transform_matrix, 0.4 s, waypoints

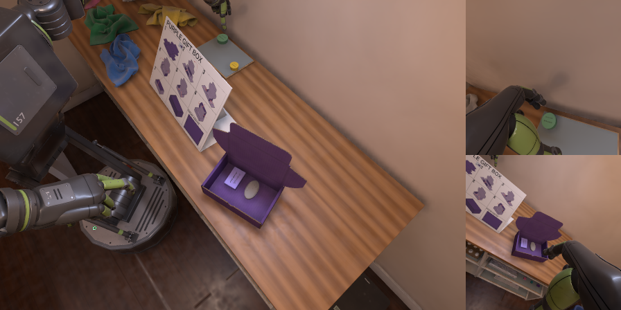R 408 -170 1160, 1 1 -100, 60 80 2, 96, tips 15 -12 123, 24 105 124, 6 106 125, -10 40 66, -22 39 59. L 356 708 942, 17 4 -98, 21 -98 0, 76, tips 15 -1 124, 24 -92 126, 6 -93 126, -10 -40 66, -21 -39 60. Base. Camera 700 -228 1666, -14 43 -89, 95 32 0
right matrix: -0.803 0.596 0.012 0.408 0.597 0.802 0.014 -0.170 -0.001 0.018 -1.000 1.160; gripper: 0.096; thumb: 0.015 -0.012 0.123; index: 0.024 0.105 0.124; middle: 0.006 0.106 0.125; ring: -0.010 0.040 0.066; little: -0.022 0.039 0.059
left matrix: 0.963 0.205 0.174 0.356 0.202 -0.979 0.038 0.708 0.178 -0.002 -0.984 0.942; gripper: 0.076; thumb: 0.015 -0.001 0.124; index: 0.024 -0.092 0.126; middle: 0.006 -0.093 0.126; ring: -0.010 -0.040 0.066; little: -0.021 -0.039 0.060
base: 0.000 0.000 0.000

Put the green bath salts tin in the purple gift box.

right matrix: -0.803 0.596 0.012 0.408 0.596 0.802 0.015 -0.170 -0.001 0.019 -1.000 1.160; index: 0.024 0.106 0.124; little: -0.021 0.039 0.059
left matrix: 0.816 0.550 0.181 0.309 0.535 -0.835 0.127 0.771 0.221 -0.007 -0.975 0.857; ring: -0.010 -0.040 0.065
